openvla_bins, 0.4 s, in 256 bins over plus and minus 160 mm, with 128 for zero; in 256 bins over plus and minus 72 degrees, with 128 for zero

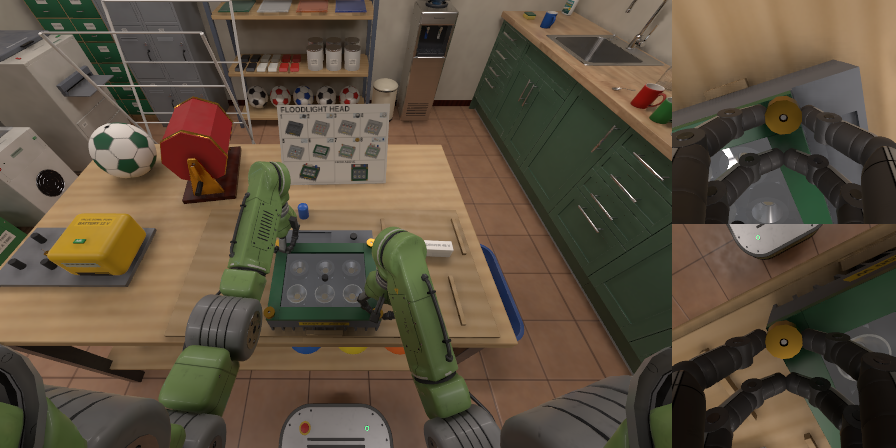R 111 206 683, 0 62 78, -91 -32 25, 22, tips 19 -18 146, 18 19 146, -18 7 142, -18 -5 142. L -146 58 798, 0 62 79, 34 -74 58, 22, tips 19 18 147, 18 -20 146, -18 -6 142, -18 7 142. Base. Head 0 52. Camera 785, 0 -62 -79

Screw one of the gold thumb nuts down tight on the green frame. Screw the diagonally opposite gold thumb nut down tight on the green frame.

136 136 122 128 184 199 13 128 128 128 128 127 128 128 128 128 128 128 128 118 135 123 128 185 199 15 128 128 128 128 127 128 128 127 128 128 129 128 128 128 128 128 128
